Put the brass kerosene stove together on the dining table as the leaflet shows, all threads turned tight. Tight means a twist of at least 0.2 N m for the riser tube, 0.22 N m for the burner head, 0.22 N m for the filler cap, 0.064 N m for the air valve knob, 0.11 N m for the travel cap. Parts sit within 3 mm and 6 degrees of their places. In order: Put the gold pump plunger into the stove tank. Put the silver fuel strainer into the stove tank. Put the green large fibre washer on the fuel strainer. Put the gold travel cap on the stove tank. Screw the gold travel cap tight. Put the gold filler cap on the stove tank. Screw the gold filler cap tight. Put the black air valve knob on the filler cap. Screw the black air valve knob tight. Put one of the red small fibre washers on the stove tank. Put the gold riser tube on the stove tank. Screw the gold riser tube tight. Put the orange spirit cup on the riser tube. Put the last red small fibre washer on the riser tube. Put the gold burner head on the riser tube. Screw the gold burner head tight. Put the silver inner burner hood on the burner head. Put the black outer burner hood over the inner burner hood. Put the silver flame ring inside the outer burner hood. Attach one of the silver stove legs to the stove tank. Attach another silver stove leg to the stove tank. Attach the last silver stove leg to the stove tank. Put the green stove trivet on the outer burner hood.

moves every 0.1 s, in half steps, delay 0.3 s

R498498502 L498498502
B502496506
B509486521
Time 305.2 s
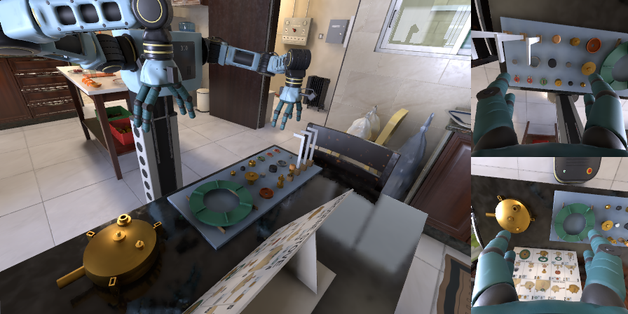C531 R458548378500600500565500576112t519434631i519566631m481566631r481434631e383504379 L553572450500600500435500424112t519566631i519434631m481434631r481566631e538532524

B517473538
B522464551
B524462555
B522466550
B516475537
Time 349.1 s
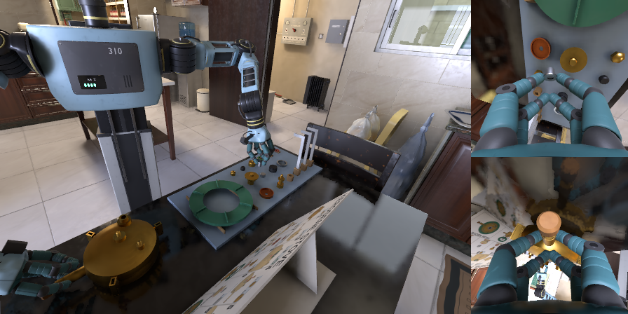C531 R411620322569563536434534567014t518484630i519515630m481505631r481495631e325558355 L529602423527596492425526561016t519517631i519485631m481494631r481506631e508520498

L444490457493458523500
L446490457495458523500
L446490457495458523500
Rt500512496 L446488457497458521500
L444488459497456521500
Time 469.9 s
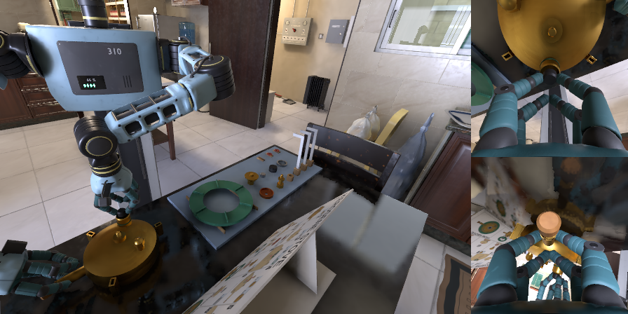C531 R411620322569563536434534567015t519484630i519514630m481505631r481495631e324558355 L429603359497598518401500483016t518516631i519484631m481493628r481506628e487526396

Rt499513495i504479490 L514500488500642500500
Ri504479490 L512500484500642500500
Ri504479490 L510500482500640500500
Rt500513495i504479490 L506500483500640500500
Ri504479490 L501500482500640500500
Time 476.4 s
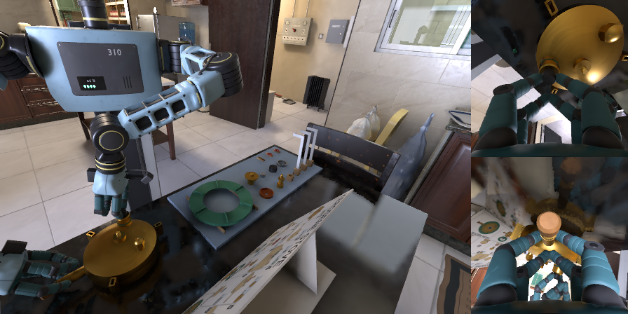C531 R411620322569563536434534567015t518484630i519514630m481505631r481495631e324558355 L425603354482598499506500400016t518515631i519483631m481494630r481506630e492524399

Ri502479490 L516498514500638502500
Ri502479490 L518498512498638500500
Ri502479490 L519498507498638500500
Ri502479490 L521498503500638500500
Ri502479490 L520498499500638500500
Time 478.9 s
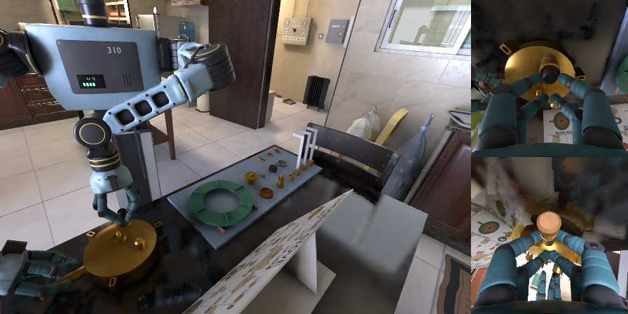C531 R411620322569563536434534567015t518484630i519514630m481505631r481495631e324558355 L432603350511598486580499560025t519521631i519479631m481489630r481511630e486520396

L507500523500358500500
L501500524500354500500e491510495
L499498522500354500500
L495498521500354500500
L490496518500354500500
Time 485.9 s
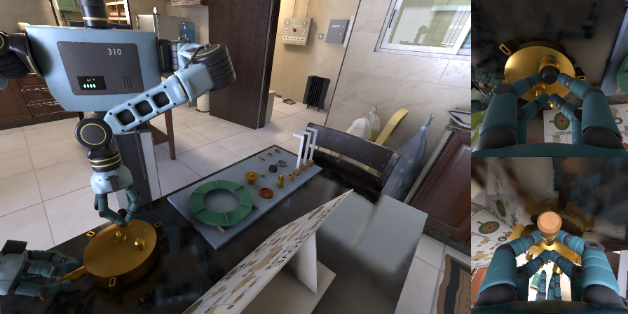C531 R411620322569563536434534567015t519484630i519515630m481505631r481495631e324558355 L433604351511598486581499559022t519519631i519481632m481491631r481509630e486520396

L509500519500368500500
L505500522500362500500
L501500522500362500500r500501500
L497498521498362498500
L495498521500362498500e496510499
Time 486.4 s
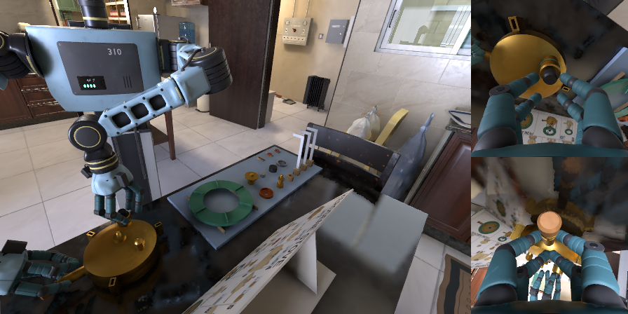C531 R411620322569563536434534567015t519484630i519515630m481505631r481495631e324558355 L434604353517598496529499596029t519522631i519478631m481479631r481521631e484522395

L491498519500360498500
L488498516500360500500
L484500512500360500500
L483500508500360500500
L482500504500360500500
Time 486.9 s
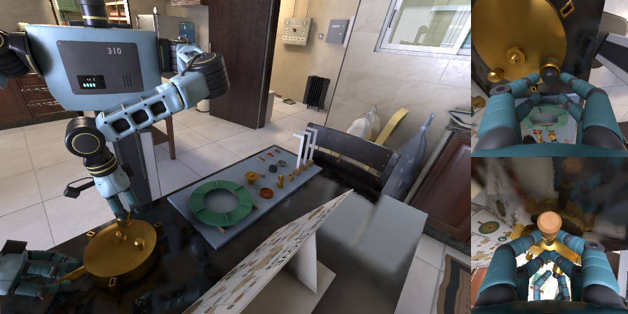C531 R411620322569563536434534567015t519484630i519515630m481505631r481495631e324558355 L433604357513598512434500575028t519522631i519478631m481478631r481522631e483524394

L482500502500360500500
L484498498500362500500e522500511
L483498494500362500500
L486498490500360500500
L488498489500360500500
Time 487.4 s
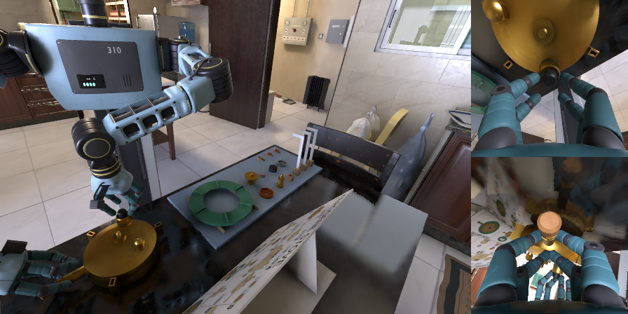C531 R411620322569563536434534567015t519484630i519515630m481505631r481495631e324558355 L429604358497598518402500482028t519522631i519478631m481478631r481522631e487527396

L492498487500366500500
L496500488500386500500
L499498490500410502500t500495500i500505500m500505500r500494500
L499498494500442502500
L500498498500468500500t500495500i500505500r500494500
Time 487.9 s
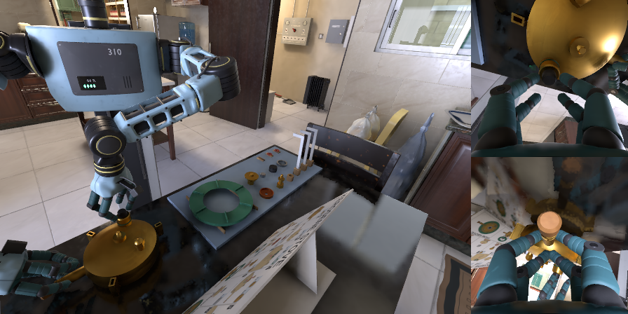C531 R411620322569563536434534567015t519484630i519515630m481505631r481495631e324558355 L426604356484598506463500407028t519522631i519478631m481478631r481522631e491526399

L500500500500486500500t500495500i500505500m500505500r500494500
L500500502t500497500i500501500m500505500r500494500
Lt500500499r500494499
Li500500499m500505500r500494499
Lm500505500r500495500
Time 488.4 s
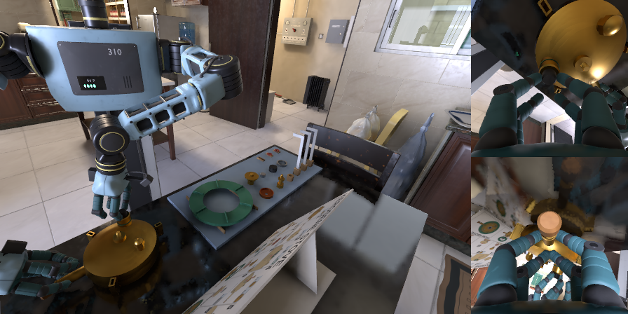C531 R411620322569563536434534567015t519484630i519515630m481505631r481495631e324558355 L425604354482598499506500400019t519517631i519482632m481483631r481515631e493526400

Lm500505500r500495500
Lt500501500m500505500r500496500
Lm500505500r500497500
L501498504500514500500t500499500i500502499m500501499r500498499
L501498508500538500500t500496499i500507498m500506497r500494497
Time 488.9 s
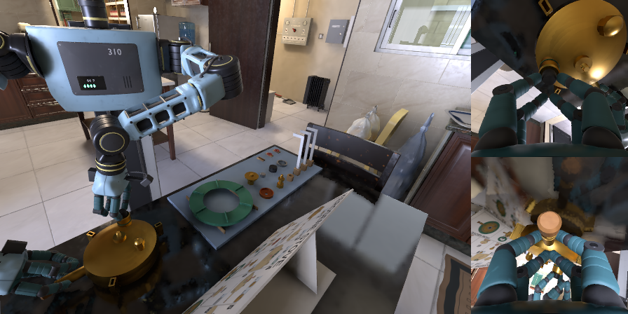C531 R411620322569563536434534567015t519484630i519515630m481505631r481495631e324558355 L425604354482598499506500400020t519518631i519481631m481490631r481507631e493526400

L502498512498574500500t500492497i500512496m500510494r500489494
L504500518498608500500t500492497i500513496m500512494r500488494
L509500519500630500500r500488494
L511498519500642500500i500512496
L514498516500646500500
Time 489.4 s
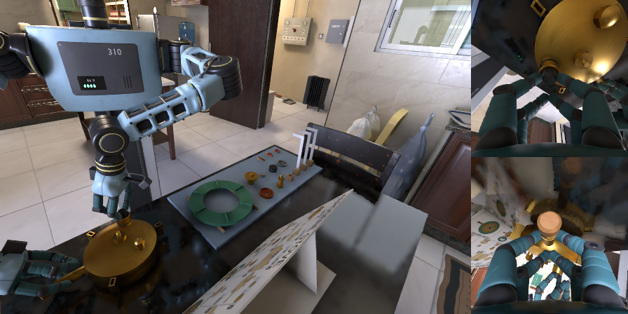C531 R411620322569563536434534567015t519484630i519515630m481505631r481495631e324558355 L426604355482598502487500401017t519517630i519483631m481493630r481505630e492526399

L518498512500648500500
L519498509500648500500e473492484
L521498505500646500500e476486485
L518498501500632500500
L514498498500608500500
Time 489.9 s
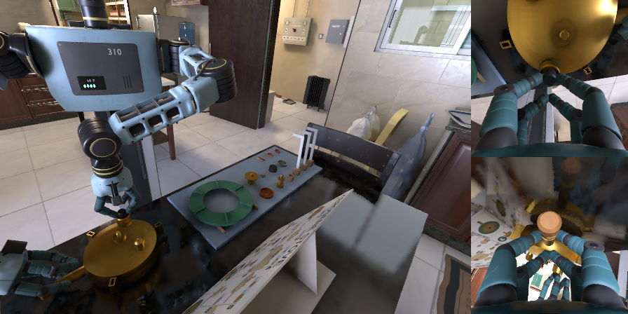C531 R411620322569563536434534567015t519484630i519515630m481505631r481495631e324558355 L428604358492598516409500458016t519516630i519484631m481493630r481505630e488528397

L510498499500574500500
L506498499500540500500
hold
hold
hold
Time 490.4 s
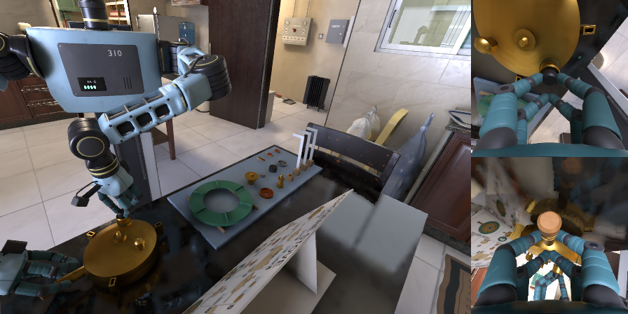C531 R411620322569563536434534567015t519484630i519515630m481505631r481495631e324559355 L432604358508598516410500543016t519516630i519484631m481493630r481505630e484525395

L500498502500502500500
L502498502500516500500t499490497i500516493m500516492r500484491
L504498499500530500500t499489496i500517492m500517491r500483490
L506498499500540500500i500518492
L506498499500544500500t500489496m500517491r500483491
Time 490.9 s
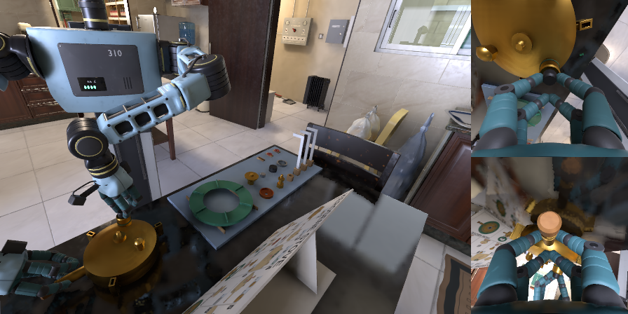C531 R411620322569563536434534567015t519484630i519515630m481505631r481495631e324559355 L432604358509598516414500551016t519516630i519484631m481493630r481505630e484525395

L506498499500546500500
L506498497498548502500
L506498497498548502500
L504498497500546500500
L504498497500546500500
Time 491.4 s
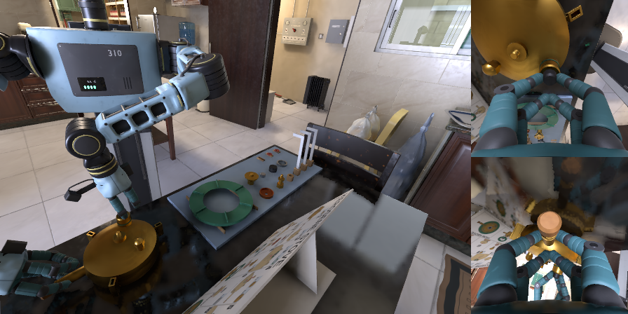C531 R411620322569563536434534567015t519484630i519515630m481505631r481495631e324559355 L433604357514598513432500574015t519516630i519485630m481494630r481504630e483525394

L504498497500546500500
L503498495500548500500
L503498495500548500500
L501498496500546500500
L501498496500544500500
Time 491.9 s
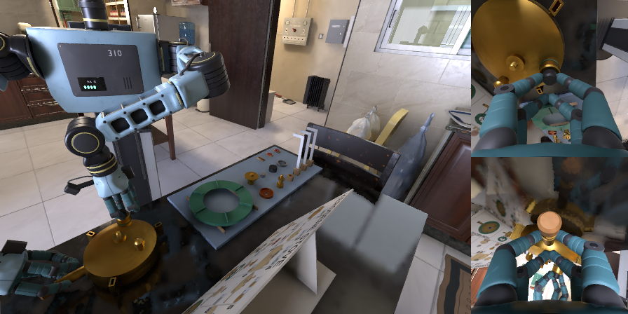C531 R411620322569563536434534567015t519484630i519515630m481505631r481495631e324559355 L434604356517598508461499592015t519516630i519485630m481494630r481504630e483524394

L502498498498536500500
L502498500498528500500
L500498500500520500500
L500498502500498500500
hold
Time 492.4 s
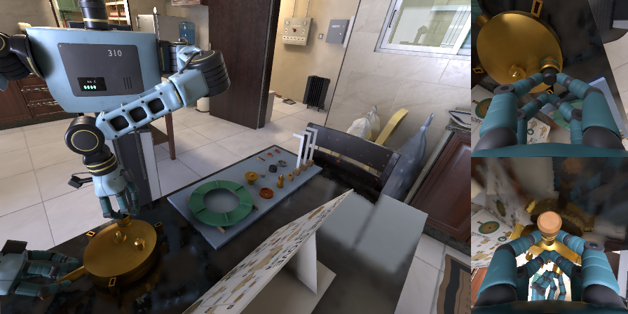C531 R411620322569563536434534567015t519484630i519515630m481505631r481495631e324559355 L434604355518598502491500600015t519516630i519485630m481494630r481504630e483523394

hold
hold
hold
Lt499491497i500514495m500514493r500486493
Lt500497499i500505498m500505498r500495498
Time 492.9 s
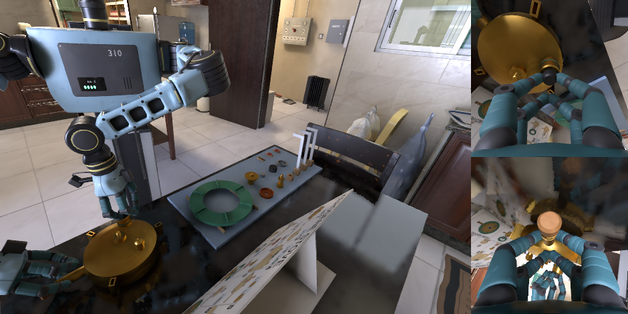C531 R411620322569563536434534567015t519484630i519515630m481505631r481495631e324559355 L434604355518598502492500600015t519516630i519485630m481494630r481504630e483523394

Lt500501500i500499500m500499500r500501500
Lt500503500i500497500m500497500r500503500
Lt500505500i500495500m500495500r500505500
Lt500507500i500493500m500488500r500514500
Li500496500m500488500r500514500
Lt499500500i500499500
Lm500495500r500506500
Lt500498501
Lt500499501
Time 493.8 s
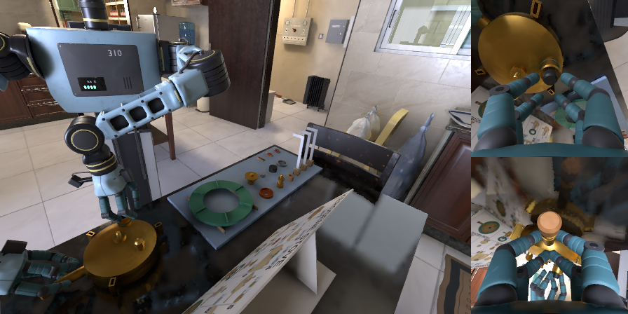C531 R411620322569563536434534567015t519484630i519515630m481505631r481495631e324559355 L434604354518598502492500600030t519524630i519478631m481482631r481518631e483523394

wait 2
Ri501479490 Li500500501
Ri501479490
Ri501479490 L503492504
Ri501479490 L503480504
Ri501479490 L516464512498496500500t500504500i500496500m500496501r500504501
Ri501479490 L544452526498490500500
Ri501479490 L579452546496478503500m500496500r500504500
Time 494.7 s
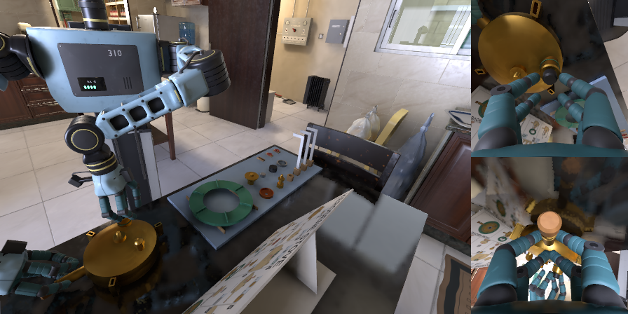C531 R411620322569563536434534567015t519484630i519515630m481505631r481495631e324559355 L434603354518598502492500600027t519522631i519478631m481478631r481522631e483523394

Ri501479490 L610464567494464503500
Ri501479490 L631478583493450505500t500501500
Ri501479490 L640492594493440505500
Ri501479490 L641502599493432505500
Ri502479490 L640508604493424505500
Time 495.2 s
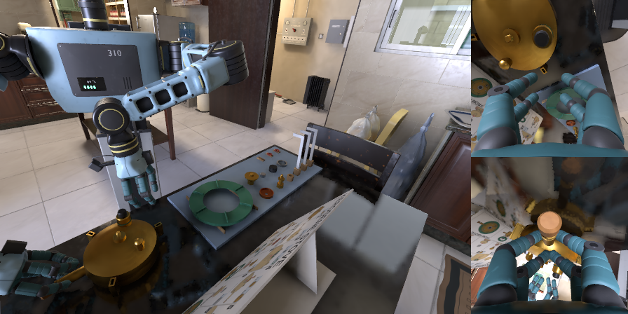C531 R411620322569563536434534567015t519484630i519515630m481505631r481495631e324559355 L448595362517599501478503598035t519526631i519475631m481474631r481526631e495517402

Ri502478490 L636510608493420505500e576508671
Ri502478490 L633514613495416507500
Ri502478490 L627516616495414507500
Ri502478489 L622518620495412507500
Ri502478489 L618518625497410506500
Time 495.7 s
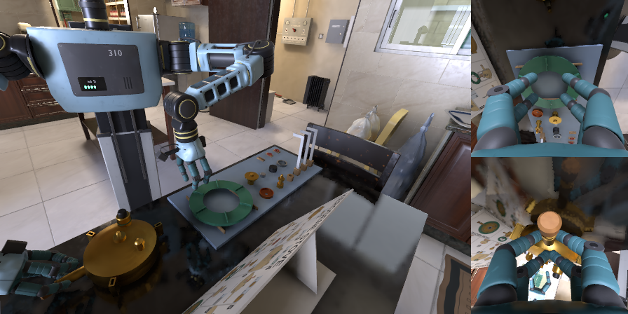C531 R411620322569563536434534567015t519484630i519515630m481505631r481495631e324559355 L477595383511599501433507574035t519526631i519474631m481474631r481526631e518517433

Ri502478489 L615518631499408506500
Ri502478489 L610518634499406504500e438542678
Ri502478490 L604518639501406504500e421542660
Ri502478489 L598520642501408504500e410536640
Ri502478489 L593522647503410506500e407526618
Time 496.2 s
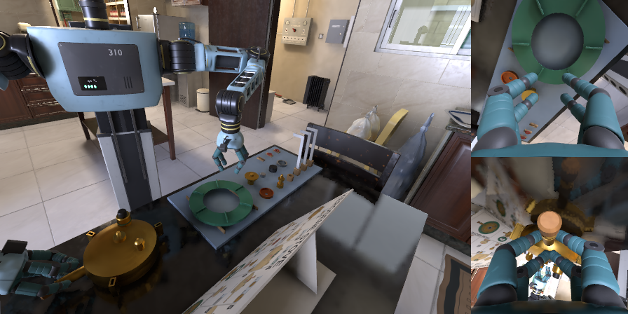C531 R411620322569563536434534567014t519484630i519515630m481505631r481495631e324559355 L502599408504600502402503518035t519526631i519474631m481474631r481526631e519524475

Ri502478489 L589522649503412506500e410520593
Ri502478489 L586522652505414505500e416514576
Ri502479490 L582524654507418505500e427508559
Ri502478489 L578526655506422503500e436508545
Ri502478489 L574532657508428503500e448508533
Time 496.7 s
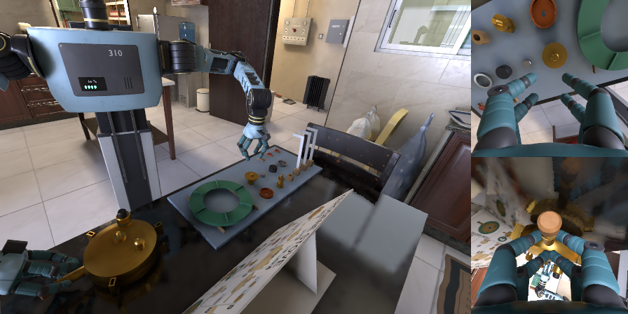C531 R411620322569563536434534567014t519484630i519515630m481505631r481495631e324559355 L523603437497600502411498454035t519526631i519474631m481474631r481526631e501531505

Ri502478489 L570536656508432503500e461506524
Ri502478489 L563546649506442503500e474510514
Ri502478489 L553556632506454501500e490512503
Ri502478489 L536560602506470499500e498516498
Ri502478489 L521556564
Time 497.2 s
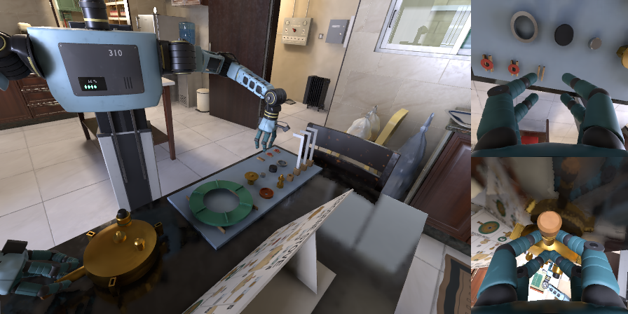C531 R411620322569563536434534567014t519484630i519515630m481505631r481495631e324559355 L538610469491600503448498415035t519526631i519474631m481474631r481526631e488533515

Ri502478489 L508542531
Ri502478489 L502524512502498498500
Ri502478489
Ri502478489
Ri502478489 L500500502500500500500
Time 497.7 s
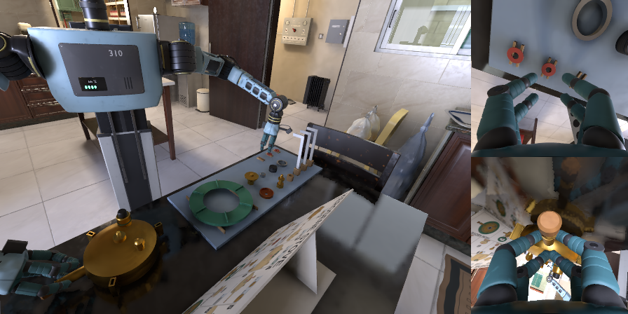C531 R411620322569563536434534567014t519484630i519515630m481505631r481495631e324559355 L545621485490599504463500407035t519526631i519474631m481474631r481526631e487536515

Ri502478489
Ri502478489
Ri502478489 L498498502
Ri502478489
Ri502478489
Ri502478489
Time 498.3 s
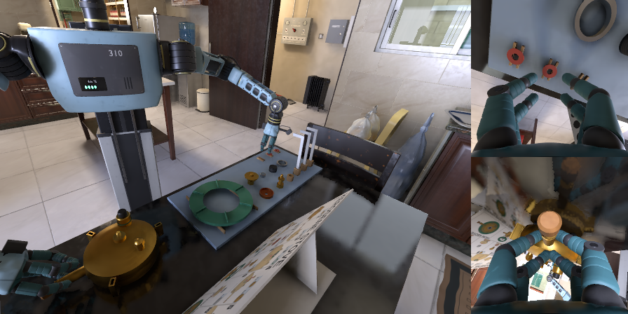C531 R411620322569563536434534567014t519484630i519515630m481505631r481495631e324559355 L545621485490599504463500407035t519526631i519474631m481474631r481526631e487536514

Ri502478489
Ri503478489
Ri503478489
Ri503478489
Ri503478489
Ri503478489
Ri503478489
Ri503478489 L496500501
Ri503478489
Ri503478489
Ri503478489
Ri503478489
Ri503478489
Ri503478489
Ri503478489 L498502500
Ri503478489 L498508500
Ri503478489 L498516502
Ri503478489 L498526502
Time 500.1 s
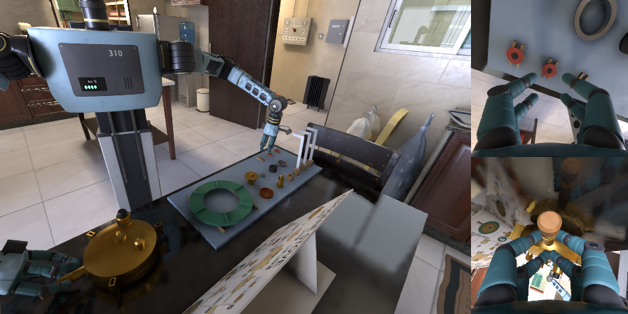C531 R411620322569563536434534567014t519484630i519515630m481505631r481495631e324559355 L544621485490599504463500407035t519526631i519474631m481474631r481526631e487536514

Ri503478489 L498530502
Ri503478489 L498526502
Ri503478489 L498518502
Ri503478489
Ri503478489
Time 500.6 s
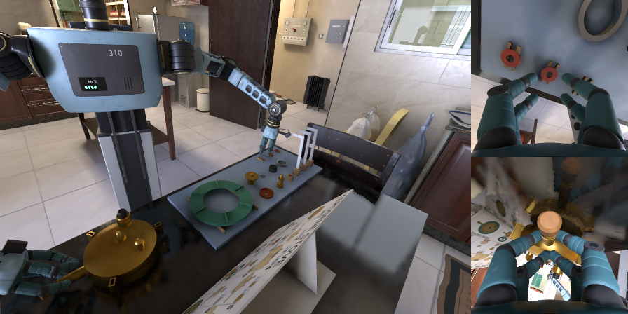C531 R411620322569563536434534567014t519484630i519515630m481505631r481495631e324559355 L544626485490599504463500407035t519526631i519474631m481474631r481526631e488537514

Ri503478489
Ri503478489 Lt500495500i500505500m500504500r500495500
Ri503478489
Ri503478489 Lm500505500
Ri503478489 Lt500497499i500505499m500504499r500496499
Ri503478489 Lt500495499i500508498m500507499r500493499
Ri503478489
